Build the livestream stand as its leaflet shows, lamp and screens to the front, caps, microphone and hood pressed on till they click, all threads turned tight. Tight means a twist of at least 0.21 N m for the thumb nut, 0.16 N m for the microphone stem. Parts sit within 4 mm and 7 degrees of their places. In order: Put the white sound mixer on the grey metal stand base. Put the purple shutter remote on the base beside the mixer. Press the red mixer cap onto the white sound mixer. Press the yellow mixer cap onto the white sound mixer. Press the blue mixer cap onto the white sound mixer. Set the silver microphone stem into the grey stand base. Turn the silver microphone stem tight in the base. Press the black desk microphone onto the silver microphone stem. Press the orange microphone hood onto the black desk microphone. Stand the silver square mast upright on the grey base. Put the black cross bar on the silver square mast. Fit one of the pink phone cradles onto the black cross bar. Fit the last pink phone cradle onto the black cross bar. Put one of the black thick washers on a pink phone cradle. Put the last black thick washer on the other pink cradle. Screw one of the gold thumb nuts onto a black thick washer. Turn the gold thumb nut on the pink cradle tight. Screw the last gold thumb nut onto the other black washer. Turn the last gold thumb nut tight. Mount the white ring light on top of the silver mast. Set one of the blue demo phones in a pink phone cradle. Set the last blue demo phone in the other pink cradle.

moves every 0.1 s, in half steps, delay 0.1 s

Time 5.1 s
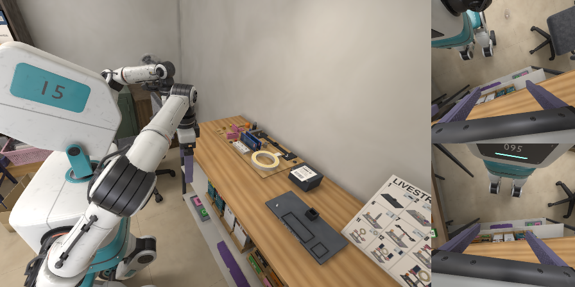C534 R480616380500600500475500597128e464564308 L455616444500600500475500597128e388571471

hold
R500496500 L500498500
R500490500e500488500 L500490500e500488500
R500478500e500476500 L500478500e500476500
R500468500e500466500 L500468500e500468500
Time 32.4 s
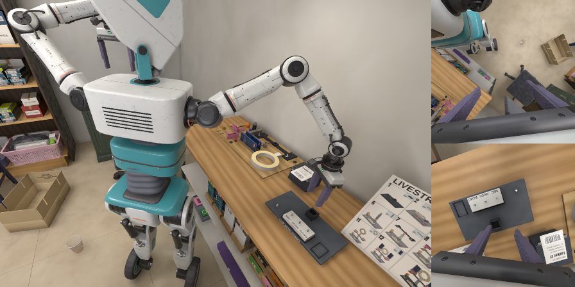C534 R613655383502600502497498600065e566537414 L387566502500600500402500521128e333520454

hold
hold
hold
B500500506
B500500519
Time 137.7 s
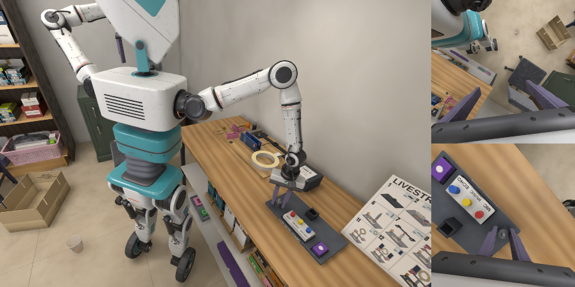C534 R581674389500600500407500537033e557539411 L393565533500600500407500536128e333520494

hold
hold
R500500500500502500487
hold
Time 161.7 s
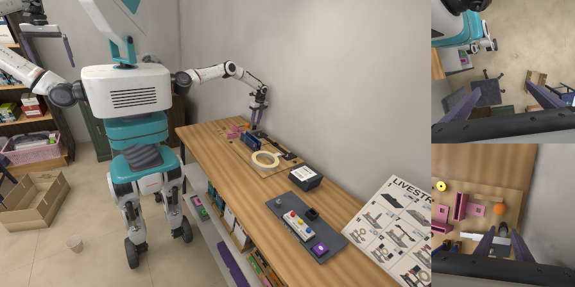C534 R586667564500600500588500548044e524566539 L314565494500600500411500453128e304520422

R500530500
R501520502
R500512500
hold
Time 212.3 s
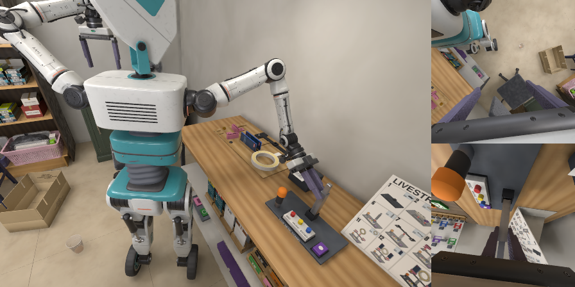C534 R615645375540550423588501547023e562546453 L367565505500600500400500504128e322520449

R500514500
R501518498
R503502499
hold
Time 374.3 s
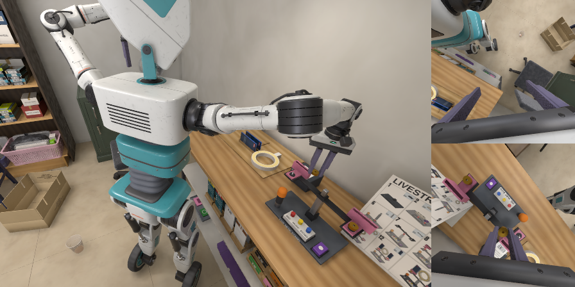C534 R604623386498600502408498538027e546542340 L408565511500600500408500538128e346519474

hold
R489500512500498500500
R477500528502496500500
R466498544502492500500
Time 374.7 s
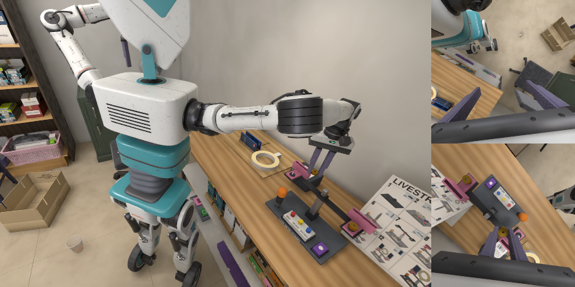C534 R603623388499600502407498538027e546542340 L408565511500600500408500538128e346519474

R455502556504490501500
R455516554504490501500
R464530543503492503500
R480534524502496502500
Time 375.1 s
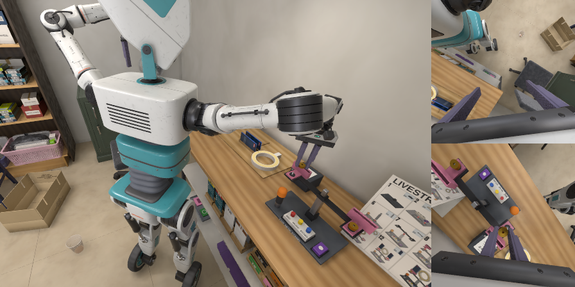C534 R594625398499600504405497532027e546541341 L408565512500600500408500538128e346519474

R494530509e508512500
R500516502
hold
hold
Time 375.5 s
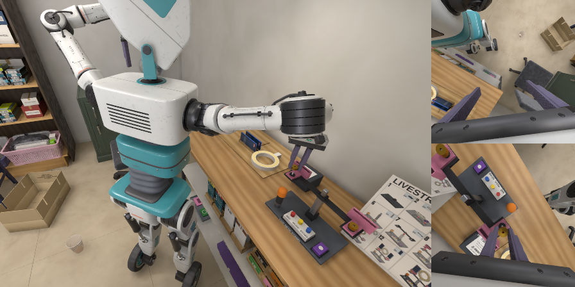C534 R592631402497600505405496530027e548543342 L408565511500600500408500538128e346520474

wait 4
R500502498
R503506497502500500500
R503508497
R503510497502500500500
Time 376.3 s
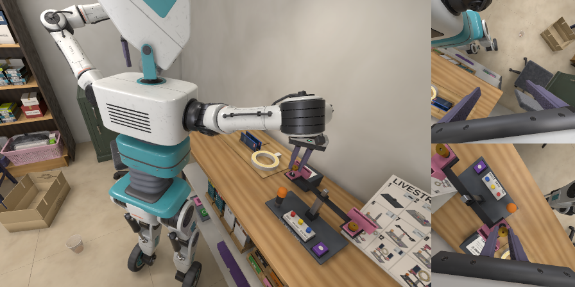C534 R592631401497600505405496530027e548543342 L408565512500600500408500538128e346519474

R502510500
R500510502
R498512502498500500500
R498512500497500497500
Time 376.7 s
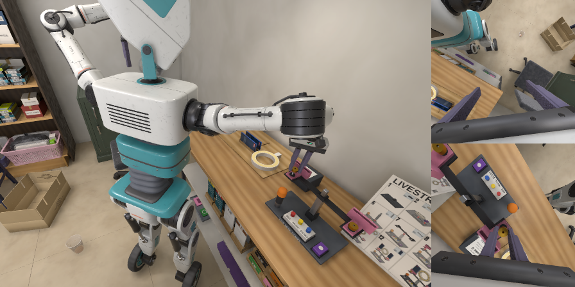C534 R592634401497600506405496530027e549544342 L408565511500600500408500538128e346519474

R500510502497500497500
R500508502497500497500
R500508502495500497500
R500508502495500497500
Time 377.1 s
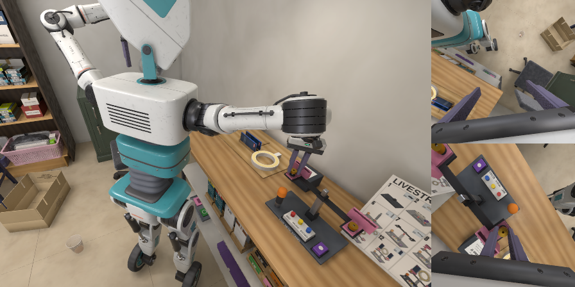C534 R592636401499600503405498530027e550544343 L408565511500600500408500538128e346519474

R497508503495500497500
R499508504495500497500
R500506502495500497500
R500508502494500499500
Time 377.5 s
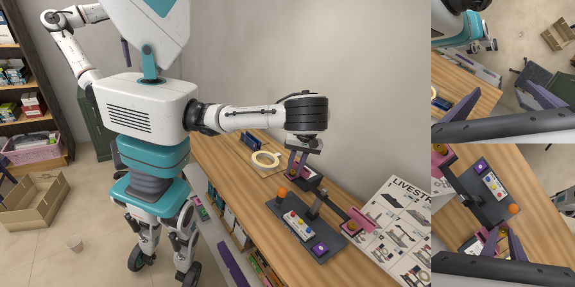C534 R592638402501600499405502530027e551543345 L408565511500600500408500538128e346519474

R500508502496500499500
R500508500
R498510500
R498512500500500500500
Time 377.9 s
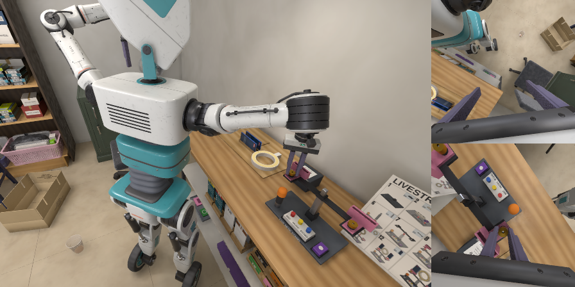C534 R592640402503600496405504530027e553544346 L408565512500600500408500538128e346519474

hold
hold
hold
R500500498503500503500
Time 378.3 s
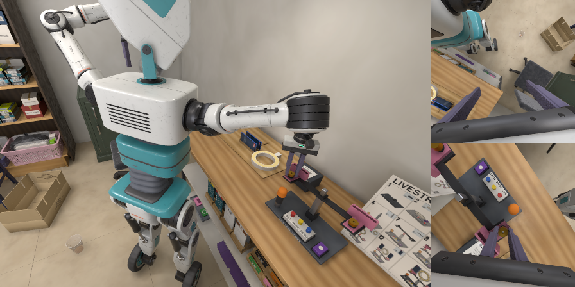C534 R591641402503600495405504530027e553544347 L408565512500600500408500538128e346519474

hold
R500498498503500503500
R500496498505500503500
R500496498
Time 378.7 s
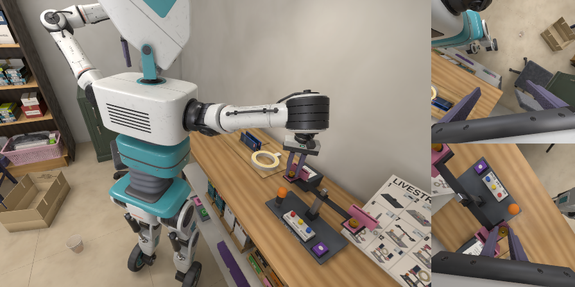C534 R591640402502600497404503529027e553544346 L408565512500600500408500538128e346519474

R500498498503502503510
R500498498504502501509
R500500498502500500500
hold
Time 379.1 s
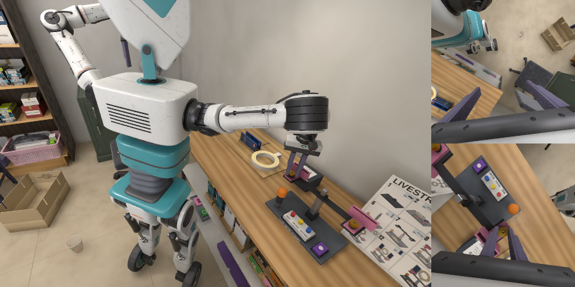C534 R591639402501600500405501530027e551543345 L408565512500600500408500538128e346519474

R502500500500498500500
R502500500500484500500
R500500500500466500500
R500500500500438500500e502514492
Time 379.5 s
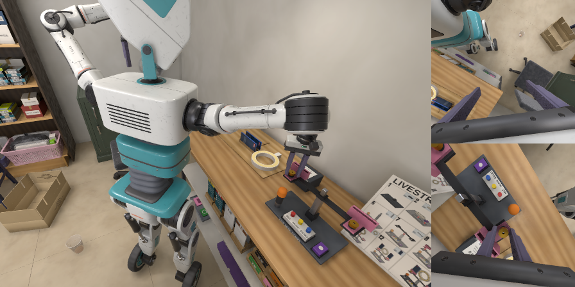C534 R592640402501600500403500525036e551544345 L408565512500600500408500538128e346519474

R500500500500412500500
R500500502500400500500
R500500500500398500500
R500500500500398500500e502518492
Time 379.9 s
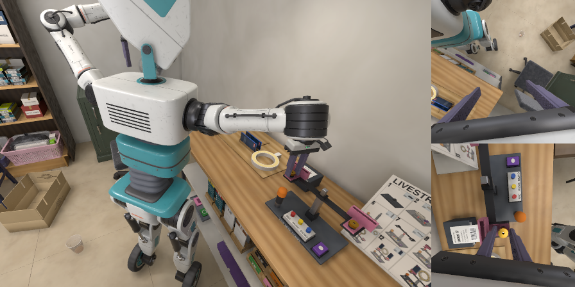C534 R592640402500600501406500465036e552546343 L408565511500600500408500538128e346519474

R500500500500400500500
R500500500500400500500
R500500500500398500500
R500500500500398500500e501516494
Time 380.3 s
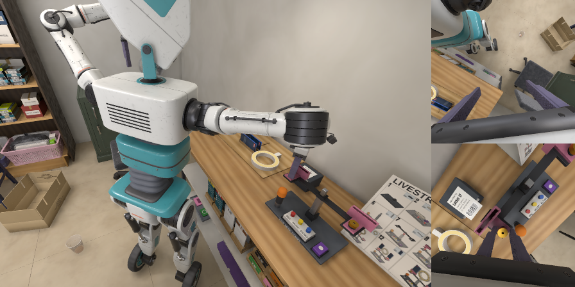C534 R592640402500600501458500409036e552549342 L408565511500600500408500538128e346519474

R500500500500398500500
R500500502500398498500
R498500500500400500500
R500500500500400500500e501514496
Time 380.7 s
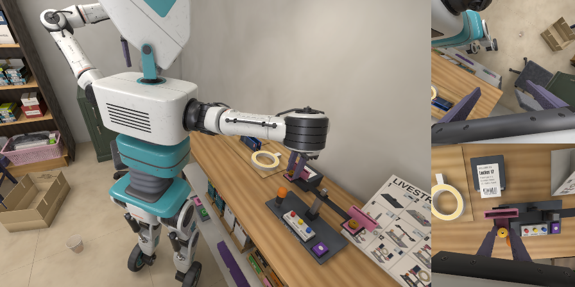C534 R592640402500600500535500406036e552552341 L408565511500600500408500538128e346519474

R500500500500398500500
R500500500500398500500
R500500500500400500500
R500500500500400500500e501512496
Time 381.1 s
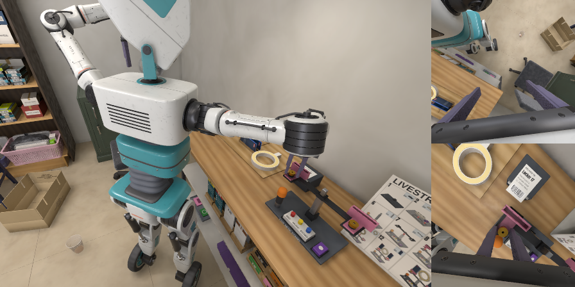C534 R591640402500600500591500458036e552554340 L408565511500600500408500538128e346519474

R500500500500398500500
R500500500500398500500
R500500500500404500500
R500500500500426500500
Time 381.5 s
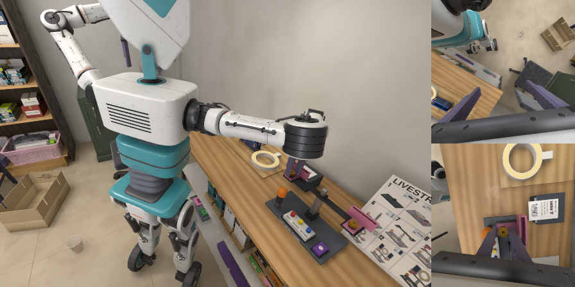C534 R591640402500600500594500534036e552556340 L408565511500600500408500538128e346519474

R500500498500454500500e502508500
R500500498500478500500
hold
hold
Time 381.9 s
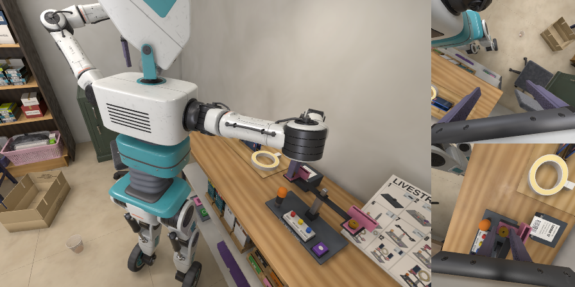C534 R591640402500600500574500567036e552557339 L408565511500600500408500538128e346519474

R500500502500500500487
hold
hold
hold
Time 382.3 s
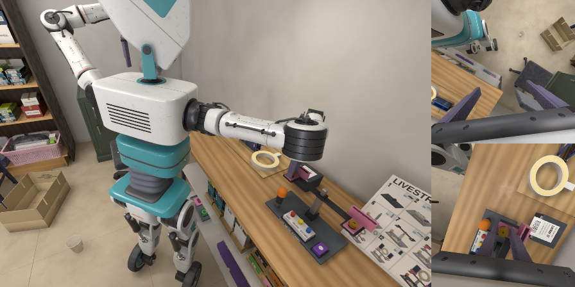C534 R591640402500600500573500568036e552557339 L408565511500600500408500538128e346519474

hold
hold
R500500500500504500500
R500500500500516500500
R500500500500534500500
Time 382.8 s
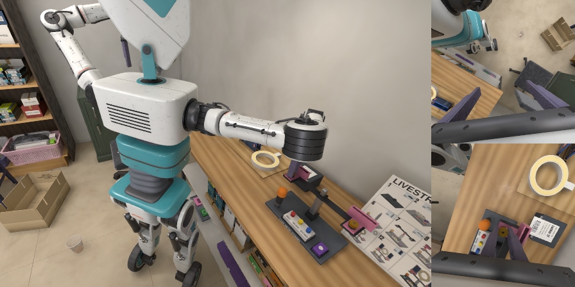C534 R591640402500600500574500567026e552557339 L408565511500600500408500538128e346519474

R500500500500562500500
R500500498500588500500e502500502
R500500498500600500500
R500500500500602500500
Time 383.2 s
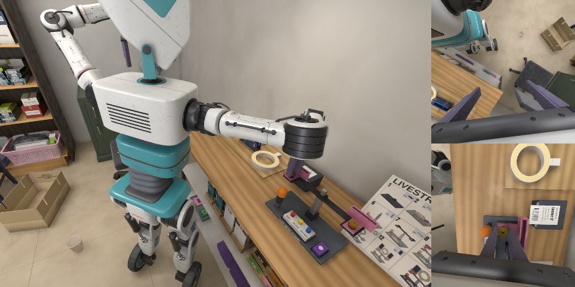C534 R591640402500600500596500527026e552556340 L408565512500600500408500538128e346519474

R500500500500602500500
R500500500500602500500
R500500500500600500500e500496502
R500500500500600500500
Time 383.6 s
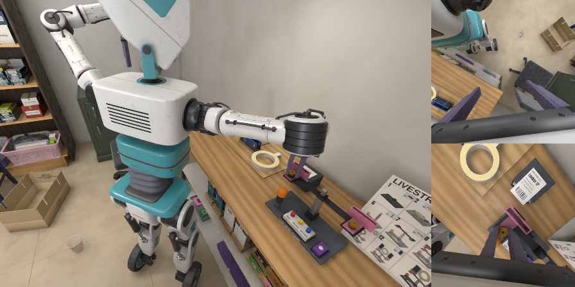C534 R591640402500600500587500451026e552553340 L408565512500600500408500538128e346519474

R500500498500602500500
R500500498500602500500
R500500500500602500500e500494502
R500500500500602500500
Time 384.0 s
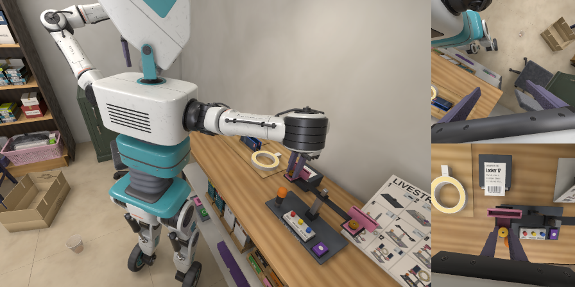C534 R591640402500600501528501404026e552551341 L408565511500600500408500538128e346519474

R500502500498602500500
R500502500498600500500
R500500500500600500500e499492504
R500498500500602500500
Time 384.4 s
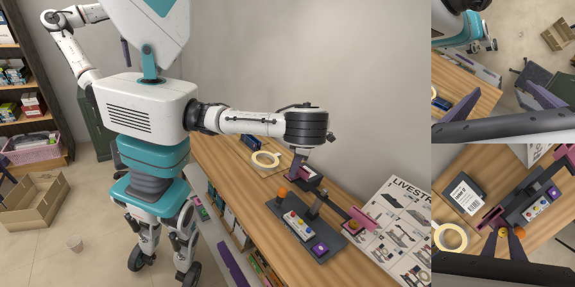C534 R591640402500600500452500412026e552549342 L408565512500600500408500538128e346519474

R500500498500602500500
R500500498500602500500e501488506
R500500500500602500500
R500502500500596500500
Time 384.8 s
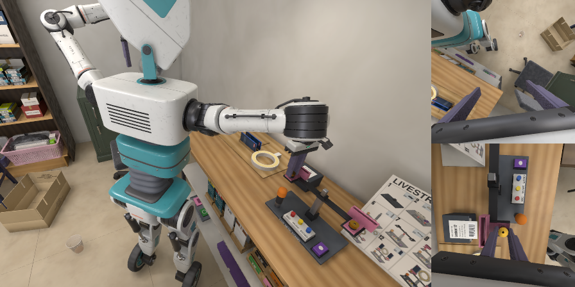C534 R591639402501600500404501471026e552546343 L408565512500600500408500538128e346519474

R500502500500574500500
R500500500502546500500
R500500500502522500500
hold
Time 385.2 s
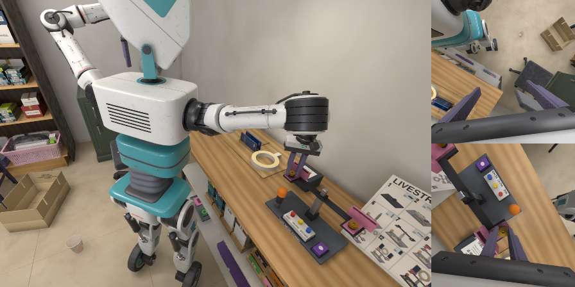C534 R591640402501600500404501527026e551544345 L408565512500600500408500538128e346519474

hold
R500500498500500500510
hold
hold
hold
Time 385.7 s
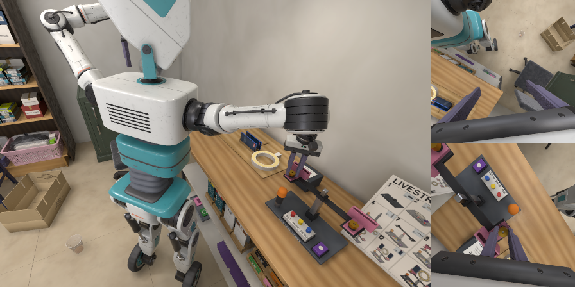C534 R591640402501600501405501530026e551543344 L408565511500600500408500538128e346519474

hold
hold
R500500502500498500500
R500500502500484500500e504510499
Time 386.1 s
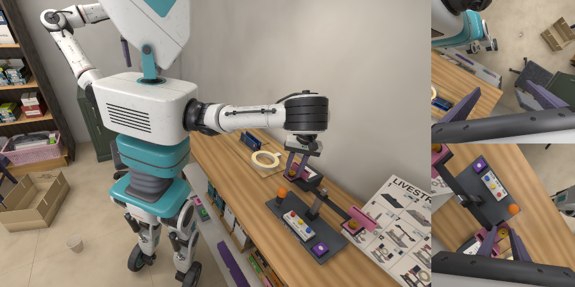C534 R591640402501600501405501530036e551543344 L408565511500600500408500538128e346519474

R500502500500466500500
R502500500500438500500
R500500500498412500500
R500500500500400500500e500516492
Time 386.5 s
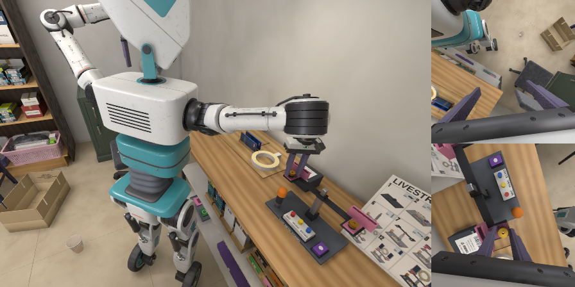C534 R592640402501600500400501494036e552545344 L408565511500600500408500538128e346519474

R500500500500398500500
R500500500500398500500
R500500500500398500500e501514494
R500500500500400500500
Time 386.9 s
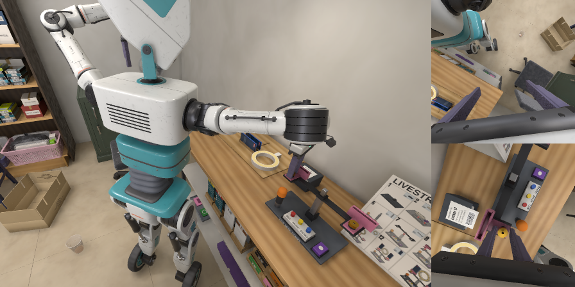C534 R592640402500600501434501425036e552548342 L408565511500600500408500538128e346519474

R500500500500400500500
R500500500500398500500e503514497
R500500500500398500500
R500500500500400500500
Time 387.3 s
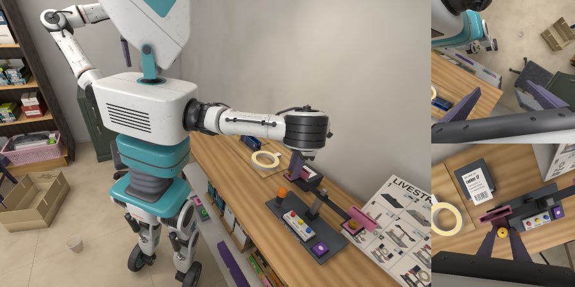C534 R592640402499600501506501400036e552551341 L408565511500600500408500538128e346519474

R498500500500400500500e501512496
R500500500500398500500
R500500500500398500500
R500500500500398500500
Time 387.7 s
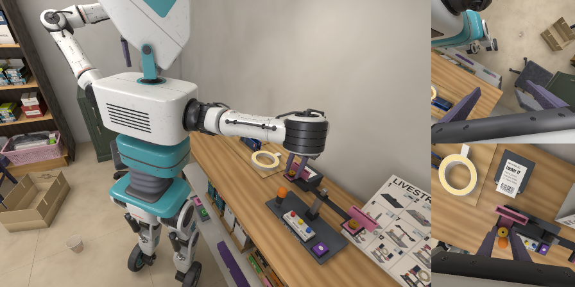C534 R592640402499600500574501433036e552553341 L408565511500600500408500538128e346519474

R500500500500398500500e501512496
R500500500500400500500
R500500500500400500500
R500500500500398500500e499508496
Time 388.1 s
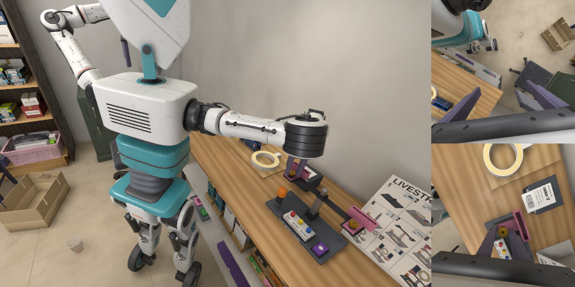C534 R592640402500600500600500505036e553555340 L408565511500600500408500538128e346519474

R500500500500402500500
R500500500500426500500
R500500500500454500500
R500500500500478500500
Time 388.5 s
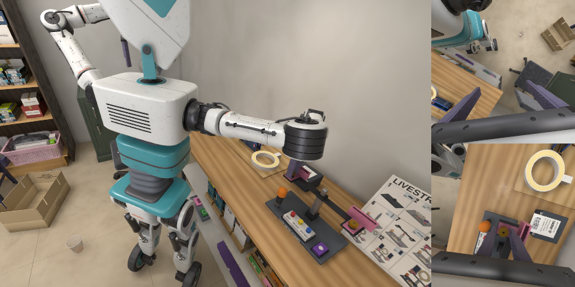C534 R591640402500600500577500563036e553557340 L408565511500600500408500538128e346519474

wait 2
R500500500500502500486
hold
R500500500500500500500
hold
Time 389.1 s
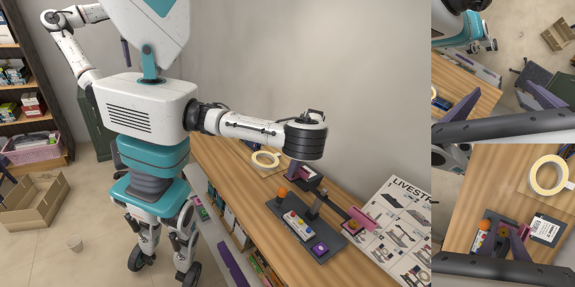C534 R591640402500600500574500567036e552557340 L408565511500600500408500538128e346519474

hold
hold
R500500500500502500500
R500500500500516500500
R500500500500534500500e502506500
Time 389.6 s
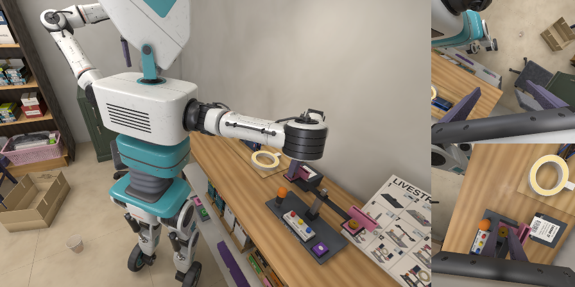C534 R591640402500600500574500567026e552557340 L408565511500600500408500538128e346519474

R500500500500562500500
R500502500500588500500
R500500500500600500500
R500500500500602500500
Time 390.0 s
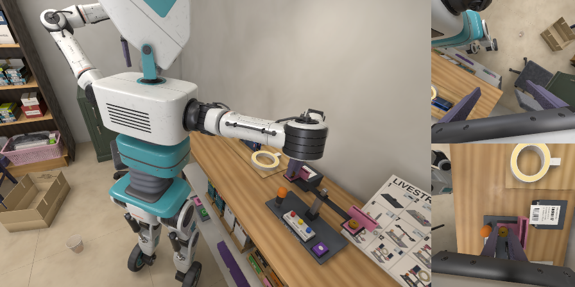C534 R591640402500600500596500527026e553556340 L408565511500600500408500538128e346519474

R500500500500602500500e498494500
R500500500500602500500
R500500500500602500500
R500500500500600500500e500494502
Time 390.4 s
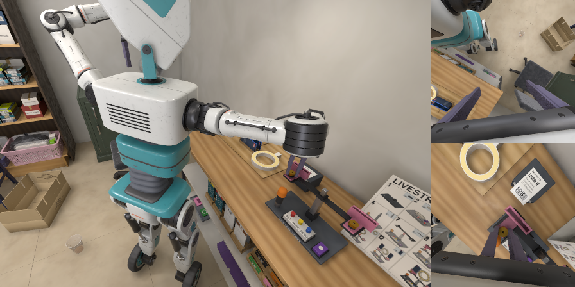C534 R591640402500600500587500451025e552554340 L408565511500600500408500538128e346519474

R500500500500600500500
R500500498500602500500
R500502498500602500500e498492502
R500502500500602500500
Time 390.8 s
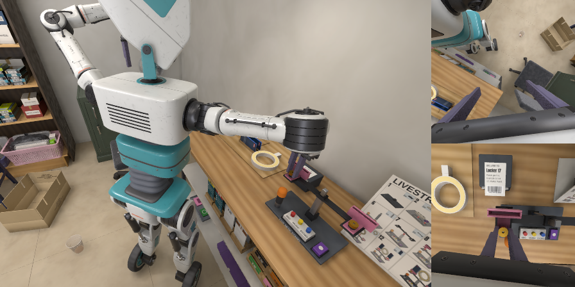C534 R592640402500600501528501404025e552552341 L408565511500600500408500538128e346519474

R500500500500602500500
R500500500500602500500
R500500500500600500500e501492504
R500500500500600500500
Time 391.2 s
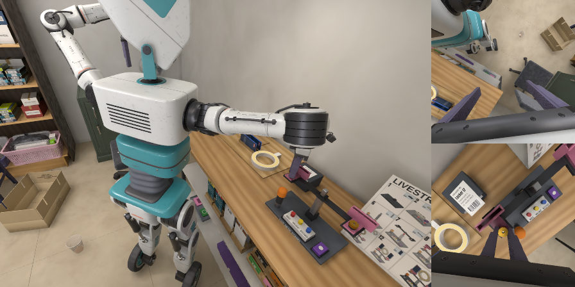C534 R591640402500600501452501412025e552549342 L408565511500600500408500538128e346519474

R500500498500602500500
R500500498500602502500
R500500500500602502500e501492506
R500502500500596500500
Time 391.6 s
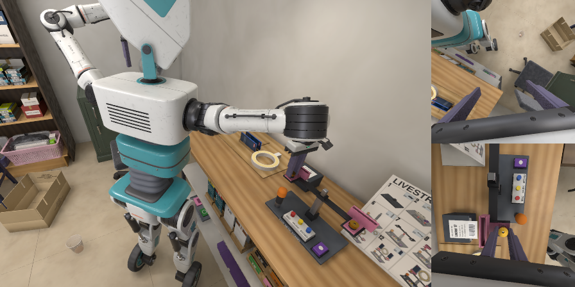C534 R591640402500600501404500471025e552546343 L408565512500600500408500538128e346519474

R500502500500574500500
R500500500500546500500
R500500498500522500500
hold
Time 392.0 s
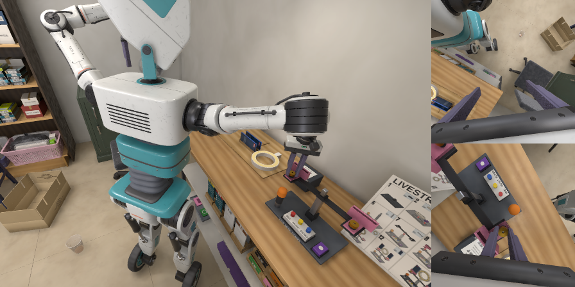C534 R591640402501600500404501527025e551544344 L408565512500600500408500538128e346520474

hold
hold
R500500500500500500510
hold
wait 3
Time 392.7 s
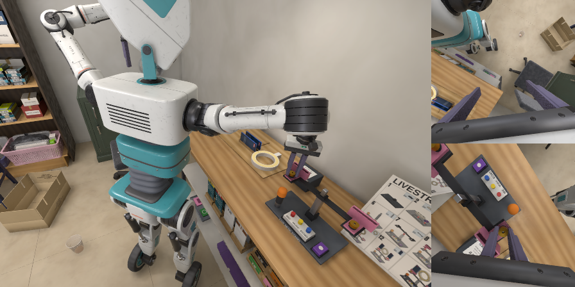C534 R591640402501600501405500530025e551544344 L408565511500600500408500538128e346520474

hold
R500500500500492500500
R500500500500478500500
R500500500500452500500
